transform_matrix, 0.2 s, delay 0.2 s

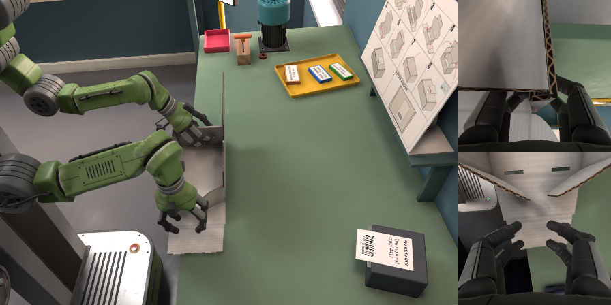R 493 -164 869, 7 0 -100, 100 -4 7, 40, tips 19 -28 146, 18 28 146, -18 28 147, -18 -28 146. L 529 156 855, 60 0 -80, 0 100 0, 3, tips 18 11 145, 18 -8 145, -18 -9 145, -18 11 145. Base. Camera 654 -667 1633, -5 69 -72, 100 -1 -8
right matrix: 0.044 0.997 0.068 0.493 0.999 -0.044 -0.002 -0.164 0.001 0.068 -0.998 0.869; gripper: 0.040; thumb: 0.019 -0.028 0.146; index: 0.018 0.028 0.146; middle: -0.018 0.028 0.147; ring: -0.018 -0.028 0.146
left matrix: -0.796 -0.004 0.605 0.529 -0.004 1.000 0.002 0.156 -0.605 0.000 -0.796 0.855; gripper: 0.003; thumb: 0.018 0.011 0.145; index: 0.018 -0.008 0.145; middle: -0.018 -0.009 0.145; ring: -0.018 0.011 0.145
base: 0.000 0.000 0.000

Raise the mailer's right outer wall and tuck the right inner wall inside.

right matrix: 0.009 0.998 0.068 0.506 1.000 -0.009 0.001 -0.132 0.001 0.068 -0.998 0.868; middle: -0.018 0.028 0.146
left matrix: -0.804 -0.003 0.594 0.527 -0.002 1.000 0.003 0.157 -0.594 0.001 -0.804 0.846; gripper: 0.000; thumb: 0.018 -0.008 0.137; index: 0.018 0.017 0.132; middle: -0.018 0.016 0.132; ring: -0.018 -0.014 0.132
